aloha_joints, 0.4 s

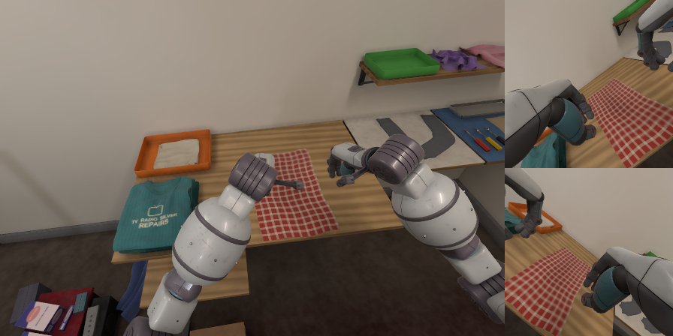R joints 56 24 -27 124 19 -100 31, 686 -109 1056, 15 0 -99, 98 11 15, 14, tips 22 41 153, 30 75 155, 6 75 154. L joints 59 31 -31 123 28 -94 34, 697 115 1055, 15 -3 -99, -97 18 -15, 14, tips 21 -41 153, 30 -75 154, 6 -75 154. Torso joints 494. Base. Camera 180 196 1660, 71 -6 -71, -15 -99 -6
[1.037, 0.544, -0.543, 2.139, 0.491, -1.632, 0.599, 0.12, 0.021, -0.041, 0.153, 0.030, -0.075, 0.154, 0.006, -0.075, 0.154, 0.973, 0.417, -0.463, 2.171, 0.340, -1.753, 0.546, 0.12, 0.022, 0.041, 0.153, 0.030, 0.075, 0.155, 0.006, 0.075, 0.154, 0.494, 0.000, 0.000, 0.000]

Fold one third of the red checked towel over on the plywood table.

[1.047, 0.526, -0.521, 2.145, 0.485, -1.653, 0.582, 0.11, 0.021, -0.041, 0.153, 0.030, -0.075, 0.154, 0.006, -0.075, 0.155, 0.988, 0.401, -0.448, 2.178, 0.332, -1.770, 0.530, 0.12, 0.022, 0.041, 0.153, 0.030, 0.075, 0.155, 0.006, 0.076, 0.154, 0.481, 0.000, 0.000, 0.000]
